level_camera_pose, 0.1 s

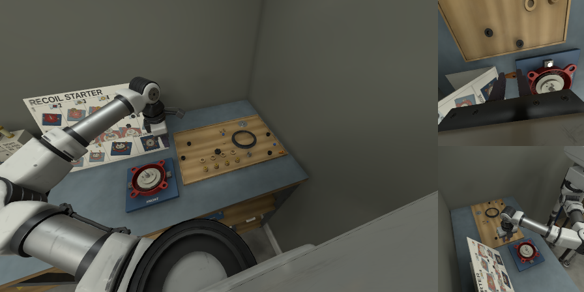R -212 461 415, 0 100 2, 35 2 -94, 24. Base. Camera 571, 0 76 65, 100 0 0
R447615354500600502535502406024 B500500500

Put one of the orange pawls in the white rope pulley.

R443612341501600501538501408012
